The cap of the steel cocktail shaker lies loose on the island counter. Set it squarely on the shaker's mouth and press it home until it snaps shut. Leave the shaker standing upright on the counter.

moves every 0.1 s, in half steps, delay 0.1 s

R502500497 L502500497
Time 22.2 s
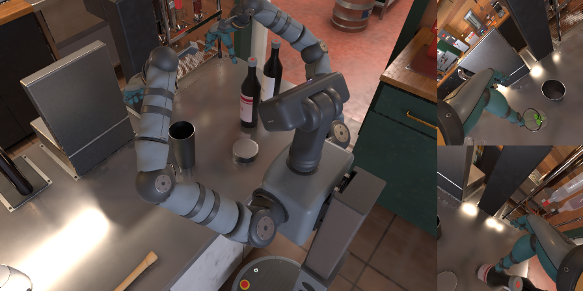C549 R497659489500600500425500566096t515488623i521606624m504606625r487607622l472604602e570650474 L451653421500600500575500434096t515512623i521394624m504394625r487393622l472396602e465639347

Rt500499499i500502499
Rt500492497i500509496m500505498r500503499
Rt498485492i500516491m500513492r500510495l499505497
R501498498t499480487i500522485m500518487r500513491l499511492
Rt500483487i500515488m500518486r500520485l498518484
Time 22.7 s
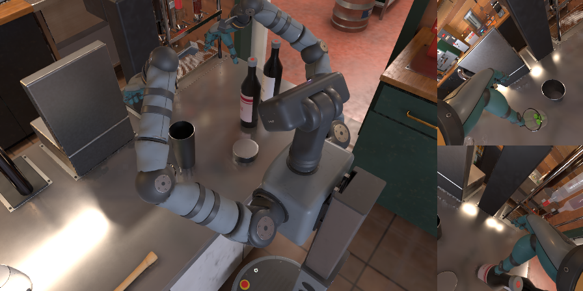C549 R498659489500600500425500566096t515481620i521611622m504612623r487610620l472605602e570650474 L451653421500600500575500434096t515512623i521394624m504394625r487393622l472396602e465639347

Rt499490491i500510490r500514488l499513487
Rt501496495i500505494m500506495r500510492
Rl499504495
Ri500499500m500500501r500501500l500502498
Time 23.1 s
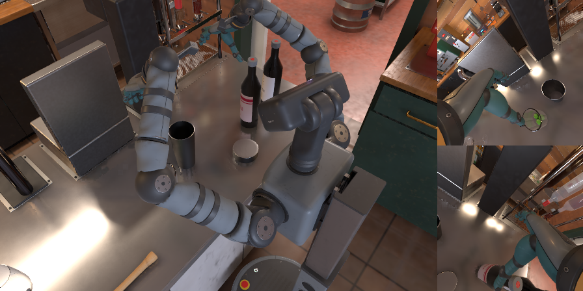C549 R497659489500600500425500566096t514464607i521628608m504629609r487629606l471621589e570650474 L451653421500600500575500434096t515512623i521394624m504394625r487393622l472396602e465639347

R506506492500498500500t500505506i500493507m500494506r500494506l501495505
R511518481500496500500t500512510i500489510m500488510r500488510l501495505
R518530471499490502500t500512509i500488509m500487509r500487510l501495505
R522540462499484502500t500510506i500493505m500494504r500493504l501496504
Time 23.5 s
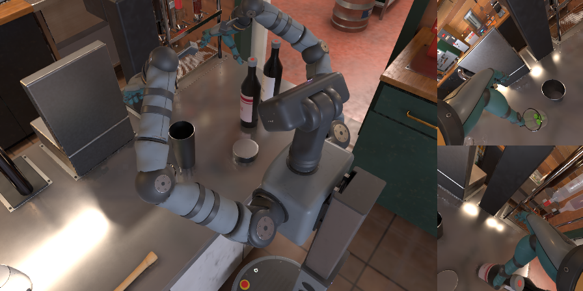C549 R498661487500600500424500565096t515469612i521623613m504624614r487625610l471618592e572651474 L451653421500600500575500434096t515512623i521394624m504394625r487393622l472396602e465639347

R525550454497480500500t500503502i500497501m500500499r500496502
R531558446497476500500t500503500i500494502m500498500
R534564441497472500500t500494496i500499501m500498502
R536566439496470499500t500499499
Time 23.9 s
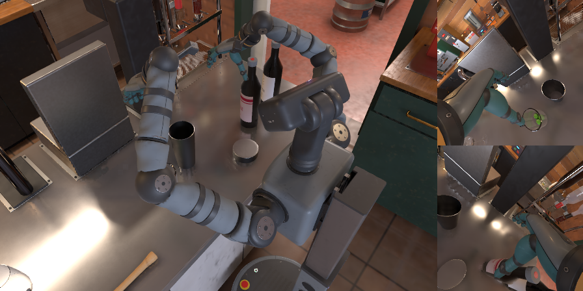C549 R504672478499600499415500553096t515478618i521615618m504618617r487617616l472614595e581658478 L451653421500600500575500434096t515512623i521394624m504394625r487393622l472396602e465639347

R533566440494468501500t500504503m500501500
R532568442494466501500t500518507i500492503m500496501
R532570444494466501500t500499500i500499500m500499500
R531572446497468500500t500499499i500499500
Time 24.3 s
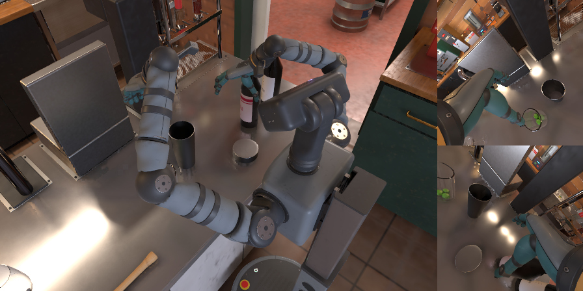C549 R511687464499600496405501531096t515482619i521614620m504616619r487616616l472613596e592668480 L451653421500600500575500434096t515512623i521394624m504394625r487393622l472396602e465639347

R527574451497470500500t500493497i500504498
R523574457496470499500m500501500
R519570467497474500500i500502499
R513566475496480502500
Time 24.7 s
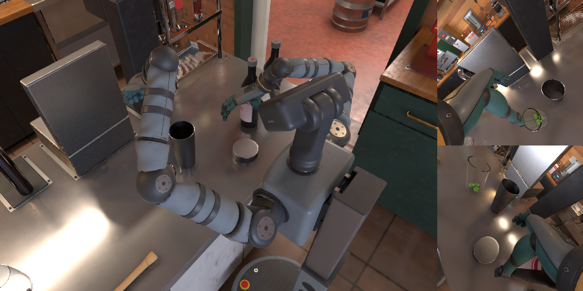C549 R517703454500600493400501507096t515480618i521614619m504615620r487616616l472613596e601676478 L451653421500600500575500434096t515512623i521394624m504394625r487393622l472396602e465639347

R510556483497484500500
R506548487500488500500
R505536493
R502528497
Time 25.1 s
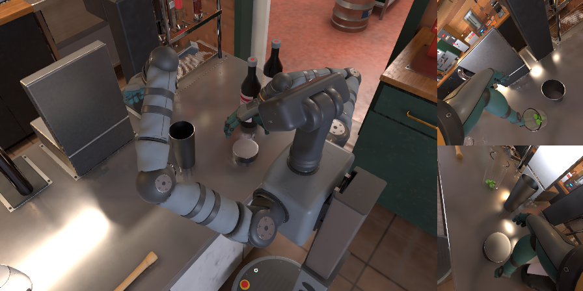C549 R519716450501600492400500494096t515479618i521615619m504616620r487616616l472613596e605681477 L451653421500600500575500434096t515512623i521394624m504394625r487393622l472396602e465639348

R501516498
R501506498
hold
hold
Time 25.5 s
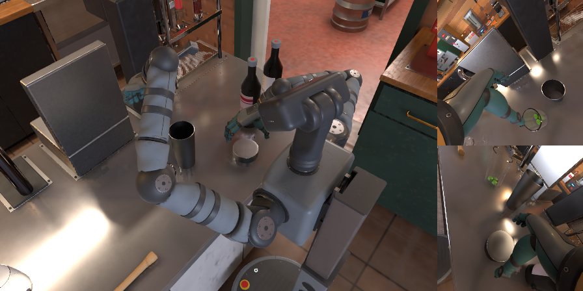C549 R519720450501600492400500494096t515479618i521615619m504616620r487616616l472613596e606682476 L451653421500600500575500434096t515512623i521394624m504394625r487393622l472396602e465639348

hold
hold
R501498496
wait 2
R500502497l500499501
R500516497t500501501r500499501l500498501
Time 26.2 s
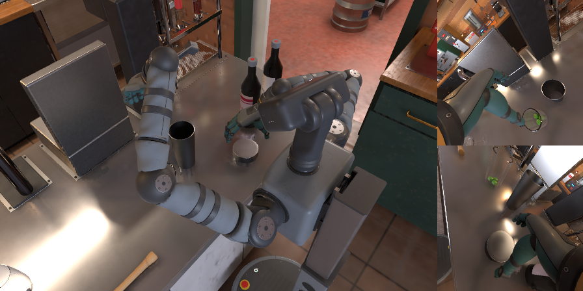C549 R519720450501600492400500494096t515479618i521615619m504616620r487616616l472613596e606682476 L451653421500600500575500434096t515512623i521394624m504394625r487393622l472396602e465639347

R501532498t500507503i500497501m500498501r500497502l500497502
R502540497t500502501i500499501m500499500e505504496
R502544497t500509503i500496502m500497501r500497502l499498502e503506500
R501540498t500497499i500501500m500498501e500508500
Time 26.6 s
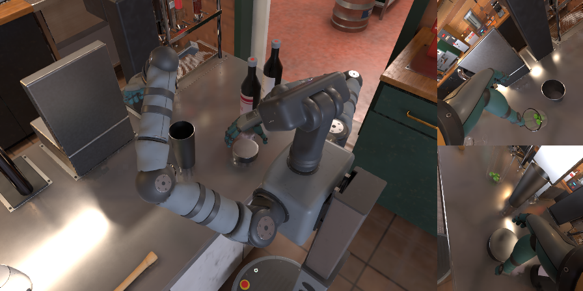C549 R519728450501600492400500494096t515483620i521614619m504614620r487613618l472610598e607683476 L451653421500600500575500434096t515512623i521394624m504394625r487393622l472396602e465639347

R501534498t500500501i500496503m500496503r500497502l500497502e499506502
R500524497t500499501i500497502
R501516496t500503501i500498501m500499500
R502508497t500516504i500492502m500496501
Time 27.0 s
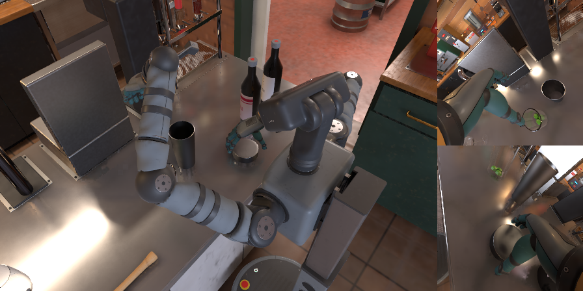C549 R519735450501600492400500494096t515483621i521610622m504611623r488610620l472607600e607684476 L451653421500600500575500434096t515512623i521394624m504394625r487393622l472396602e465639347

R501502498t500503501i500498501m500499500
Rt500508502i500495502m500497501
Rt500493498i500503499m500500501r500498501l500498502
Rt500499501i500498502m500495502r500492502l500494504
Rt500504501i500493502m500490502r500488502l500491505
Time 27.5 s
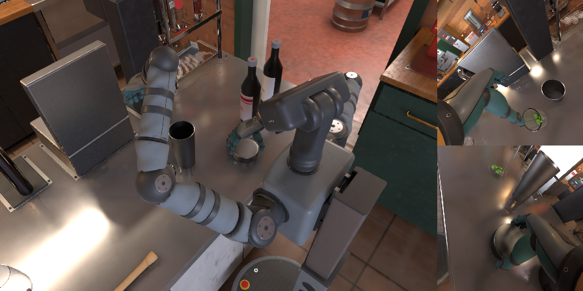C549 R519735450501600492400500494096t515492623i521606623m504608623r488610620l472607600e607684476 L451653421500600500575500434096t515512623i521394624m504394625r487393622l472396602e464639347

Ri500491502m500490501r500489501l500491505
Rt500508501i500492501m500489500r500489500l500495503
Rt500503500m500499500r500495500
Rt500521503i500492502m500496501l501498501
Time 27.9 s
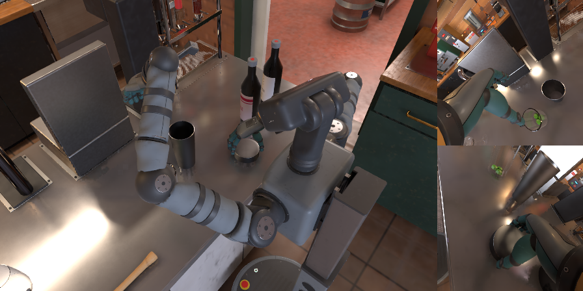C549 R519735450501600492400500494091t515493624i521599625m504600625r488596622l472598606e607684476 L451653421500600500575500434096t515512623i521394624m504394625r487393622l472396602e464639347

Rt501540501i500484503m500492501r500497500
Rt502551496i499476502m500486500r500494500
Rt502548496i499474502m500485500
Rt501547496m501484500r501492501
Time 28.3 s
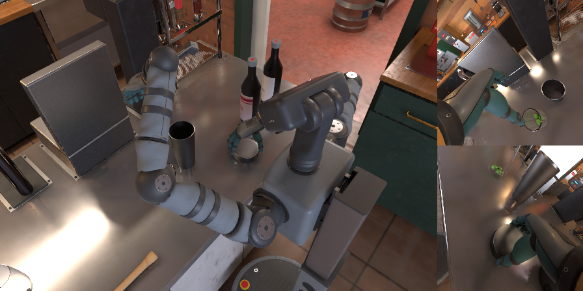C549 R519735450501600492400500494087t516497625i521599626m504601625r487596621l473596607e607684476 L451653421500600500575500434096t515512623i521394624m504394625r487393622l472396602e464639347

Rm501484500
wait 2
R500492497
R500482497
R500468497t499546495i499474501r501493500
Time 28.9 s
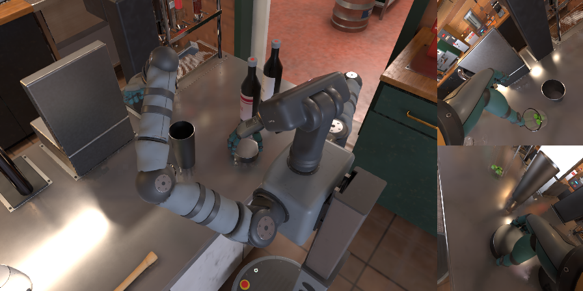C549 R519735450501600492400500494087t516498625i521599626m504601625r487596622l473596607e607684476 L451653421500600500575500434096t515512623i521394624m504394625r487393622l472396602e464639347

R498456496
R489442495498500499500
R482430494
R473418493500500497500
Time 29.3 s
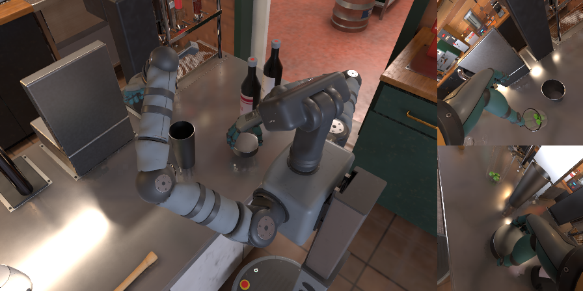C549 R518725449501600492400500494087t515497625i521598625m504601625r487596621l473596607e605682477 L451653421500600500575500434096t515512623i521394624m504394625r487393622l472396602e464639347

R464410492501500496500
R458408490501500496500e424452514
R452408488501500496500
R445414488501500496500
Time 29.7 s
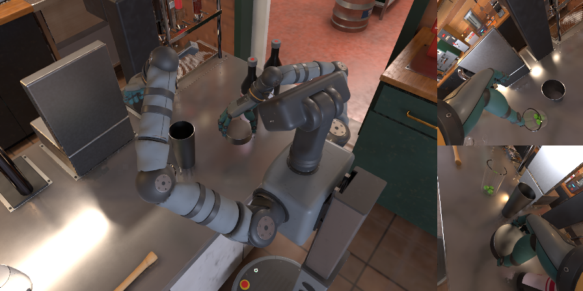C549 R510706448504600491400503494087t515497625i521598625m504601625r487596621l473596607e592674481 L451653421500600500575500434096t515512623i521394624m504394625r487393622l472396602e465639347

R437422485501500496500
R424436483501500496500
R412452482501500496500
R407472483501500496500r501492501
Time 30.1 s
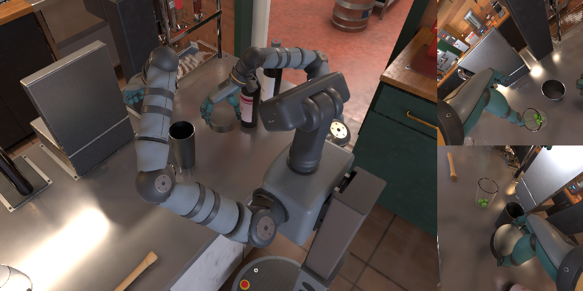C549 R496689446507599492400507494087t515497625i521598625m504601625r487596621l473596607e572664480 L451653421500600500575500434096t515512623i521394624m504394625r487393622l472396602e465639347

R407486483501500498500e411476466
R416496484501500498500e424482466
R426502487
R439508489
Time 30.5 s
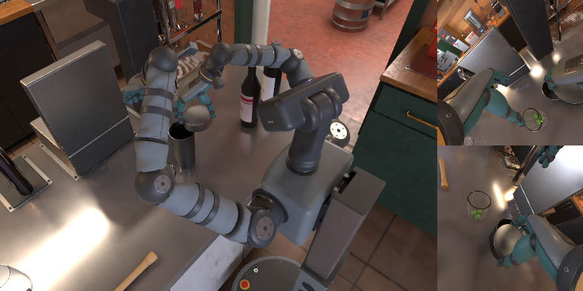C549 R476685442511599492401511493087t515497625i521598625m504601625r487596622l473596607e552658473 L451653421500600500575500434096t515512623i521394624m504394625r487393622l472396602e465639347

R451510493502500501500
R469512495
R482514497
hold
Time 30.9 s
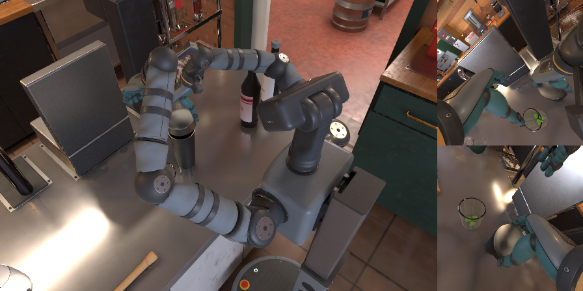C549 R464687440512599493401511493087t515497625i521598625m504601625r487596622l473596607e542658468 L451653421500600500575500434096t515512623i521394624m504394625r487393622l472396602e465639347

R501502498
R503500500
hold
hold
hold
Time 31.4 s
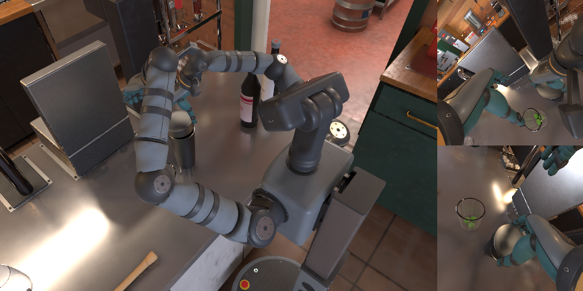C549 R463688440511599493401511493087t515497625i521598625m504601625r487596622l473596607e541658467 L451653421500600500575500434096t515512623i521394624m504394625r487393622l472396602e465639347

R506500499
R507500500
hold
hold
R503498500
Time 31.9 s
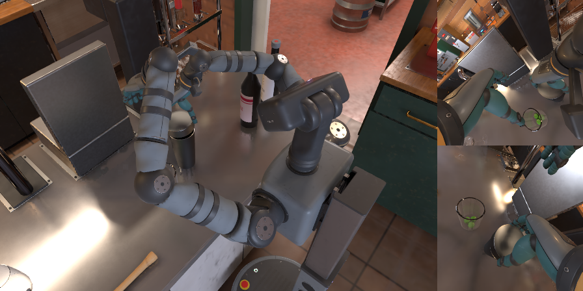C549 R463688440511599493401511493087t515497625i521598625m504601625r487596622l473596607e542658468 L451653421500600500575500434096t515512623i521394624m504394625r487393622l472396602e465639347

hold
R503502500
R503506500
R503508500499500502500
R502510501
R502510501
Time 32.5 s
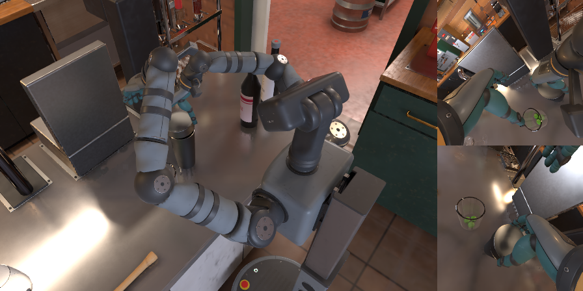C549 R463690440511599492401510493087t515497625i521598625m504601625r487596622l473596607e542659468 L451653421500600500575500434096t515512623i521394624m504394625r487393622l472396602e465639347

R503510500
R506508499
R510506500
R513504499499502502500
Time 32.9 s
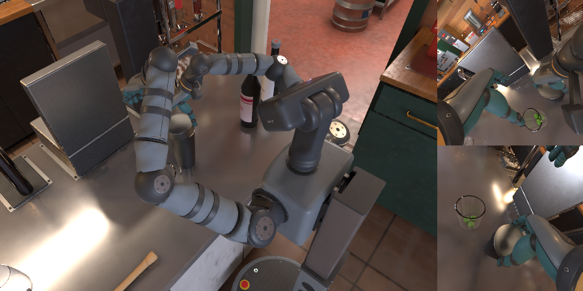C549 R463692440511599492401510493087t515497625i521598625m504601625r487596622l473596607e542660469 L451653421500600500575500434096t515512623i521394624m504394625r487393622l472396602e465639347

R511506498499500504500
R507508500499500509500
R504508501499500512500
R506508499499500512500
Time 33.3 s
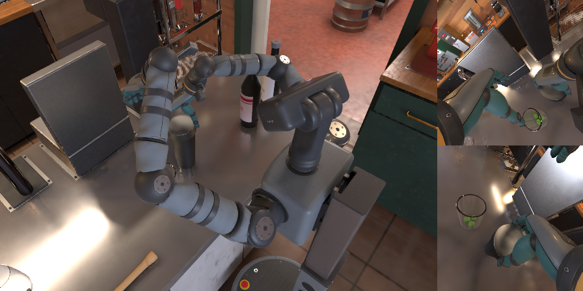C549 R464694440507599491400507494087t515498625i521598625m504601625r487596622l473596607e545662471 L451653421500600500575500434096t515512623i521394624m504394625r487393622l472396602e465639347

R506508499499500509500
R504510498498500506500
R501510498
R503510500
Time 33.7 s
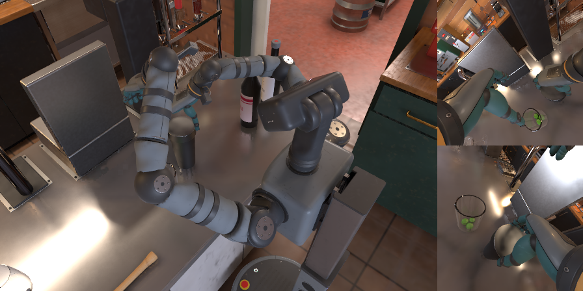C549 R464696440500600491400499493087t515498625i521598625m504601625r487596622l473596607e548664474 L451653421500600500575500434096t515512623i521394624m504394625r487393622l472396602e465639347

R503510500
R503512500
R503512500
R503510500t500545496r502492501
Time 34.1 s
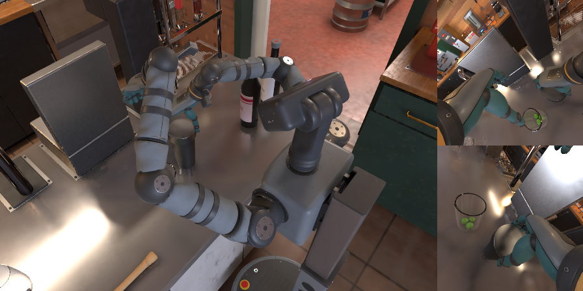C549 R464698440500600490400499493087t515497625i521598625m504601625r487596622l473596607e548665474 L451653421500600500575500434096t515512623i521394624m504394625r487393622l472396602e465639347

R503510500
R504512498
R504516498
R503522500
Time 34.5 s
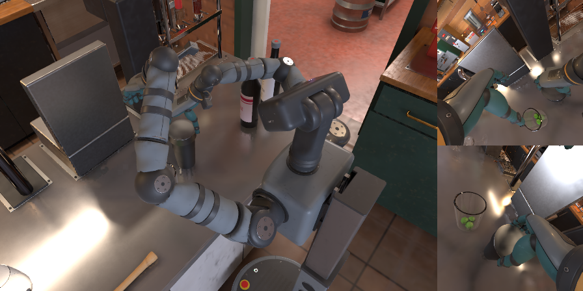C549 R464699441499600491400499494087t515497625i521598625m504601625r488596622l473596607e549666474 L451653421500600500575500434096t515512623i521394624m504394625r487393622l472396602e465639347

R503526500
R504528498
R504532498t503548495m500486500r500495500
R502500501500500500500
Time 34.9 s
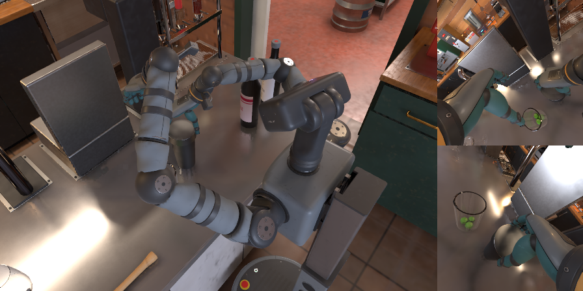C549 R464700441498600491400498494087t514497624i521598625m504600625r488596622l473596607e549667475 L451653421500600500575500434096t515512623i521394624m504394625r487393622l472396602e464639347

R503498500500500497500
hold
hold
Rr501493501
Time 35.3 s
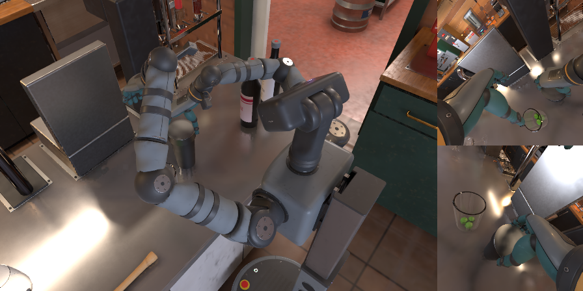C549 R464700441499600490400499494087t516498625i521598625m504601625r487596621l473596607e548667475 L451653421501600500575499434096t515512623i521394624m504394625r487393622l472396602e465639348

hold
R504500498501498498500
R504492498t500547496r501494500
R504486498
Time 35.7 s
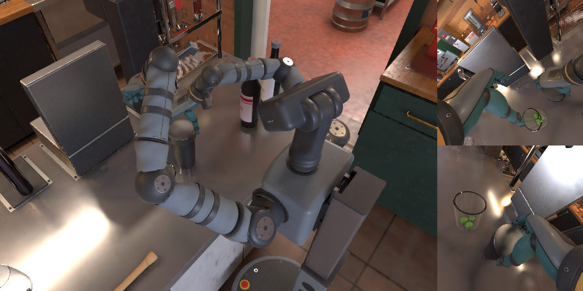C549 R464700441499600491400499493087t516498625i521599625m504601625r487596622l473596607e549667475 L451653421500600500575500434096t515512623i521394624m504394625r487393622l472396602e465639347

hold
hold
hold
hold
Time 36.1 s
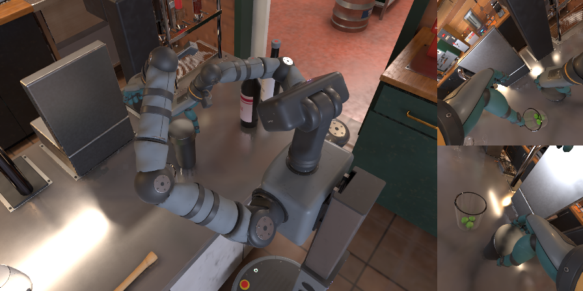C549 R465698441500600491400499493087t515498625i521599625m504601625r487596621l473596607e548666474 L451653421500600500575500434096t515512623i521394624m504394625r487393622l472396602e465639347

R501502498
R501506498t499536499i500481502m501489501r501495501
R503506500t500512501i500494501m500496500r500498500
Rt500499500i500501500m500501500r500501500
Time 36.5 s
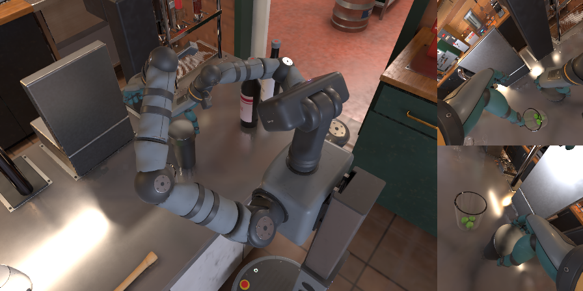C549 R464699440500600491400499493087t515498625i521599625m504601625r487597622l473596607e548666474 L451653421500600500575500434096t515512623i521394624m504394625r487393622l472396602e465639347

Rt500499500r500501500l500501499
Rt500499500i500502500m500502500r500502500l500502499
Rt500499500i500502500m500502500r500503500l500503498
Rt500495499i500505499m500505499r500507500l499507497
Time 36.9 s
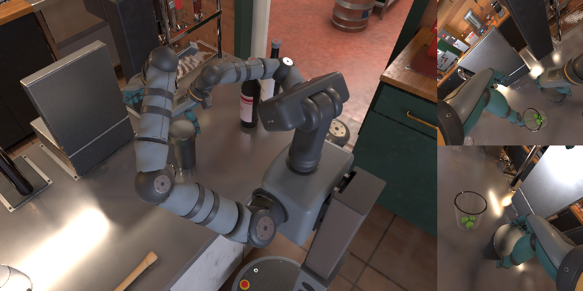C549 R464699441500600491400499493093t515494624i521602625m504603625r487598621l473595607e548666474 L451653421500600500575500434096t515512623i521394624m504394625r487393622l472396602e465639347

Rt500492498i500505499m500505499r500508499l500508496
Rt500492498m500503500r500507499
Rt500496499l499506497
hold
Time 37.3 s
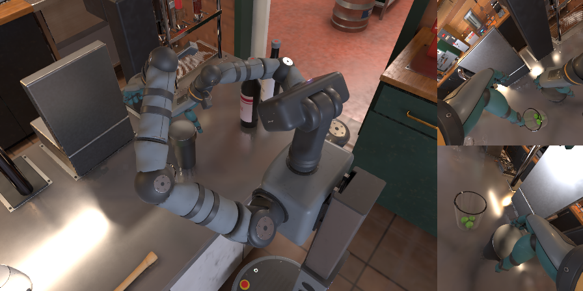C549 R464699441500600491400499493096t515485622i521607624m504608625r487608621l473603603e548666474 L451653421500600500575500434096t515512623i521394624m504394625r487393622l472396602e465639347

hold
R504498498t500499499i500502499m500502499r500502499l500504497
R504486498t500493495i500508495m500508495r500508496l500507495
R503472500t500492495i500508495l500506496
R503456500i500507496
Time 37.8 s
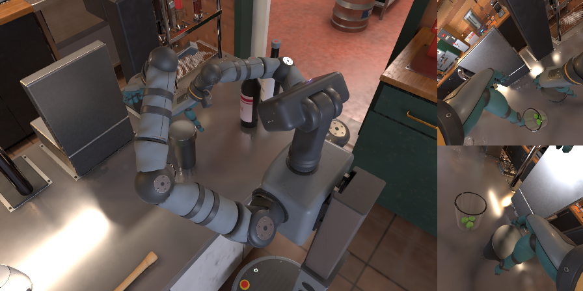C549 R465697441500600491400499493096t515482620i521609623m504612622r487613618l473607600e548666474 L451653421500600500575500434096t515512623i521394624m504394625r487393622l472396602e465639347

R506440499i500505496l500504497
R516426502t498500500i500504497l500503497
R527420504t499500500i500504497
R537428509t501500500i500504497
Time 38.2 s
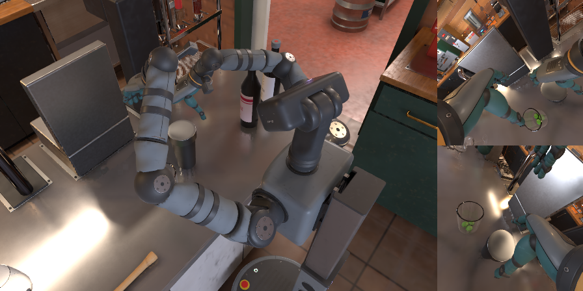C549 R466684441500600491400499493096t514479618i521611622m504616620r487616617l473611597e548660472 L451653421500600500575500434096t515512623i521394624m504394625r487393622l472396602e465639347

R544442511t501500500i500504497l499503498
R541458512i500504497
R532472510i500504497
R517486504i500504497l500501499
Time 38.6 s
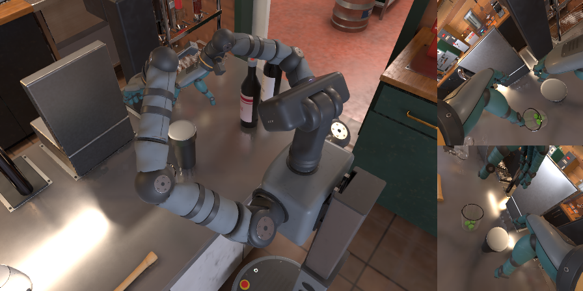C549 R475672443500600491400499493096t515479618i521611622m504616620r487616617l472613596e553655472 L451653421500600500575500434096t515512623i521394624m504394625r487393622l472396602e465639347

R507496500i500504497
Ri500504497
Ri501504497
Ri501504497
